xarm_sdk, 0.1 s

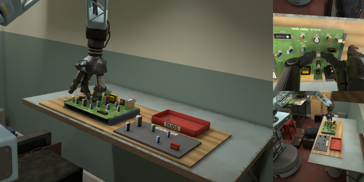R 708 382 873, -1 5 -100, -10 99 5, 8, tips 0 -18 175, 30 103 173, 0 14 177, -30 95 176. Base. Camera -1 -534 1213, 71 66 -26, 69 -72 8
arm.set_servo_cartesian([707.6, 382.1, 872.9, 177.3, -0.4, -174.4])
arm.set_gripper_position(47)
arm.move_thumb(0.0, -17.8, 175.4)
arm.move_index(30.3, 103.3, 173.2)
arm.move_middle(0.0, 13.9, 177.4)
arm.move_ring(-30.3, 94.9, 175.8)
base.move(0.0, 0.0, 0.0)

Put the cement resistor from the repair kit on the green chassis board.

arm.set_servo_cartesian([707.7, 382.3, 869.6, 177.3, -0.4, -174.3])
arm.set_gripper_position(0)
arm.move_thumb(0.0, -7.7, 171.9)
arm.move_index(30.3, 108.8, 170.2)
arm.move_middle(0.0, -2.4, 170.8)
arm.move_ring(-30.3, 94.5, 176.0)
base.move(0.1, 0.0, 0.0)
